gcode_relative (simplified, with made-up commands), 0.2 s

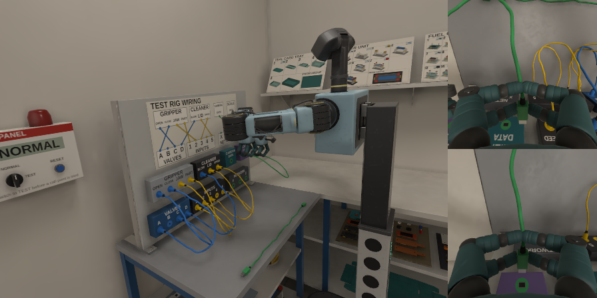R 471 -74 220, 5 -1 -100, 1 100 0, 0, tips 19 -5 107, 19 5 106, -19 13 107, -19 -12 107. L 440 103 268, -1 0 -100, -2 100 0, 0, tips 19 5 107, 19 -5 106, -19 -12 107, -19 13 107. Base. Camera -190 1090 602, 60 -76 -23, -79 -60 -8

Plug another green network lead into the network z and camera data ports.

T1 G91 G1 X-0.2 Y0.0 Z-46.3 A-0.1 B-1.6 C0.5 S0.0
T2 G91 G1 X0.0 Y0.0 Z0.0 A0.0 B0.0 C0.0 S0.5
